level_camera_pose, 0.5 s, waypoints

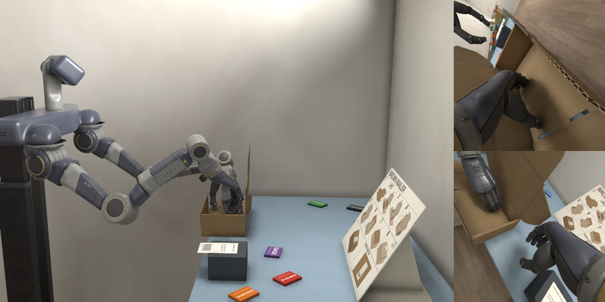R -16 494 1532, -9 99 4, 89 7 45, 40, tips 15 19 124, 21 74 125, 4 74 125, -13 75 121, -28 77 109. L 23 622 1789, 30 95 -5, 12 2 99, 93, tips 11 7 124, 19 -103 124, 4 -98 125, -12 -100 122, -28 -100 105. Base. Camera 1486, 0 20 98, 100 1 0
R496623633491599504589507545040t500500500i500500500m500500500r500500500l500500500 L506655697530595495512502599093t500500500i500500500m500500500r500500500l500500500 B500500500

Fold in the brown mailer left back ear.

R514621637491599509598507518040 L505661698528596497512500599078t504491502i503507502m500499500
